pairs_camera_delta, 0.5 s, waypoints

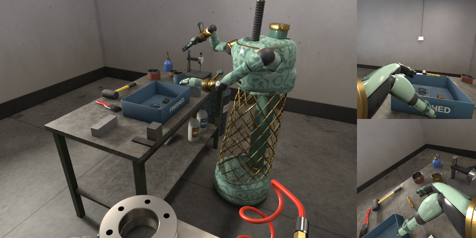R 46 -462 1552, -74 65 -17, -27 -5 96, 81, tips 13 -10 103, 18 89 104, 3 90 105. L 64 -172 1212, -20 8 98, 95 25 17, 81, tips 13 10 103, 18 -89 104, 3 -89 105. Camera 1352, 0 -88 -48

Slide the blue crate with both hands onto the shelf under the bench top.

R: position x=+1 y=+72 z=+39 rotation rx=+0.0 ry=+0.0 rz=+0.0 | L: position x=+0 y=+73 z=+39 rotation rx=+0.0 ry=+0.0 rz=+0.0
